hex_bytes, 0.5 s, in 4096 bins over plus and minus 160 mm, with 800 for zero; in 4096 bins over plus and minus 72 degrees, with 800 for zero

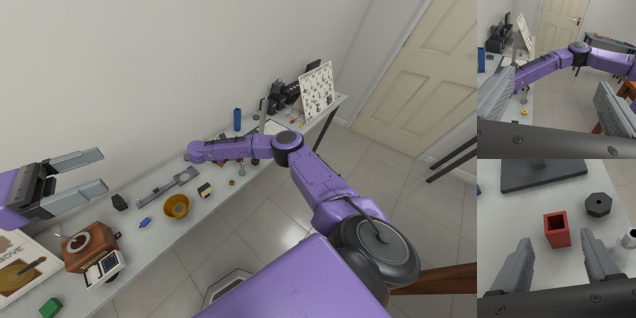R -34 572 538, 59 60 54, 67 0 -74, 56. L -272 241 184, 81 7 58, 58 -8 -81, 94. Base. Camera 658, 0 75 66, 100 0 0

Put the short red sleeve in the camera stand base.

7C0805AD8800800800677800800800800800800000800800800
